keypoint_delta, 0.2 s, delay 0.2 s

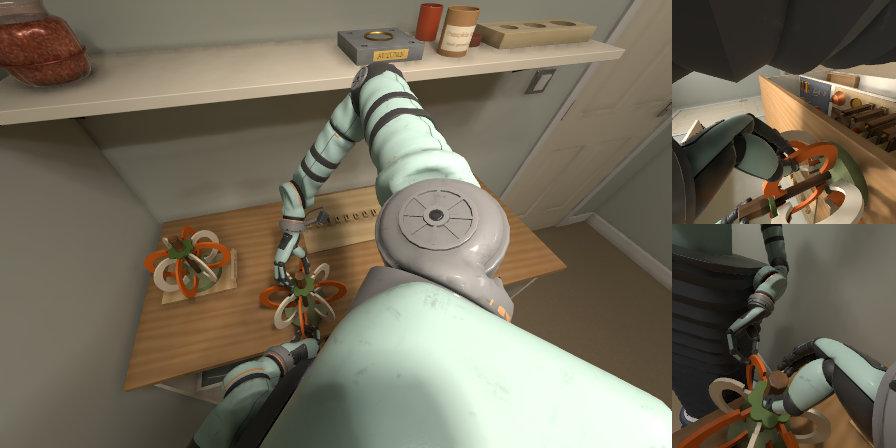R -91 556 306, 36 87 -35, -69 0 -72, 37, tips 12 14 104, 18 64 105, 3 64 105. L -75 630 198, -15 68 72, -98 -2 -18, 1, tips 13 -30 104, 18 -44 105, 3 -43 105. Base. Head -57 49. Camera 746, 0 76 65, 100 0 0

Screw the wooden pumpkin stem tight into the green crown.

R502501499502499502496499496t500500500 L500500500504500501495500499t502484494i500505498m501508496 B500500500
